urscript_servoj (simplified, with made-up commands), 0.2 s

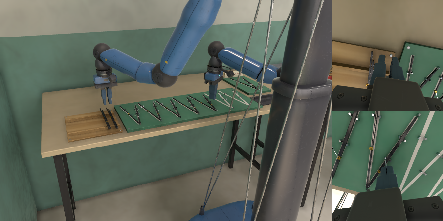R joints -39 2 108 0 -110 6, 362 13 39, 0 0 -100, 55 -84 1, 0. L joints 35 22 82 0 -104 -34, 481 492 42, 0 0 -100, 1 -100 0, 13. Torso joints 697. Base. Camera -701 674 547, 84 -33 -43, -37 -93 0
right: servoj([-0.6832, 0.0398, 1.8813, -0.0058, -1.9199, 0.1009])
right: rq_move(255)
left: servoj([0.6032, 0.3812, 1.4304, 0.0027, -1.8115, -0.5902])
left: rq_move(220)
set_torso([0.697])
set_base([0.000, 0.000, 0.0000])

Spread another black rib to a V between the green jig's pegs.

right: servoj([-0.7222, 0.0777, 1.8226, 0.0014, -1.8936, 0.0988])
left: servoj([0.6470, 0.4278, 1.3541, 0.0025, -1.7821, -0.6429])
set_base([0.000, 0.000, -0.0002])
